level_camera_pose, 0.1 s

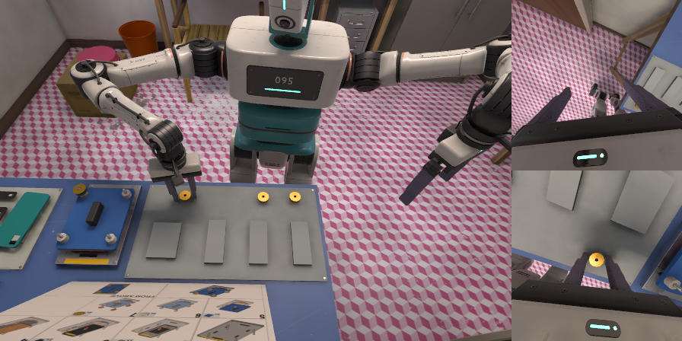R -195 729 446, 0 100 0, -98 0 -21, 42. L 416 527 357, 0 100 0, -87 0 -49, 128. Base. Camera 743, 2 80 60, 100 -3 0
R451682362500600500402500479042 L604632339500600500413500451128 B500500500

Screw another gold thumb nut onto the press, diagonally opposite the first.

R451682362500600500402500479029
